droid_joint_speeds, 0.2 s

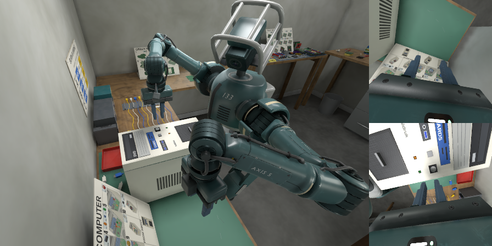R joints 126 15 -100 92 -56 90 -15, 399 -5 330, 1 0 -100, 100 -2 1, 20. L joints 127 70 -103 99 106 -110 38, 400 390 326, 0 0 -100, -14 99 0, 50. Torso joints 339. Base. Camera 534 601 759, -30 -74 -60, -93 37 2

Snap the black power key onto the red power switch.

[0.25, 0.50, 0.11, 0.45, 0.18, 0.19, 0.03, 0.49, 0.00, 0.01, 0.00, 0.00, 0.00, 0.00, -0.01, 0.36, 0.000, 0.000, 0.000, 0.00]
